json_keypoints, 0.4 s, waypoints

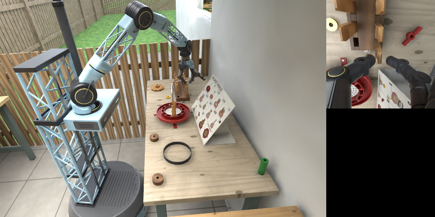R 617 522 163, 8 1 -100, 98 18 8, 20, tips 0 -22 176, 30 121 160, 0 21 178, -30 124 157. Base. Camera 641 -891 829, -14 83 -54, 99 12 -6
{"arm": {"points": [607.6, 520.2, 282.6, 597.1, 518.0, 161.4, 636.4, 525.1, 164.4], "thumb": [0.0, -22.3, 176.2], "index": [30.3, 121.4, 160.0], "middle": [0.0, 21.0, 178.0], "ring": [-30.3, 124.1, 157.4]}, "base": [0.0, 0.0, 0.000]}

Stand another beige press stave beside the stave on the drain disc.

{"arm": {"points": [607.1, 519.6, 264.2, 604.6, 518.9, 143.6, 628.2, 523.2, 145.5], "thumb": [0.0, -12.9, 176.2], "index": [30.3, 124.4, 157.0], "middle": [0.0, 13.0, 178.1], "ring": [-30.3, 123.7, 157.7]}}
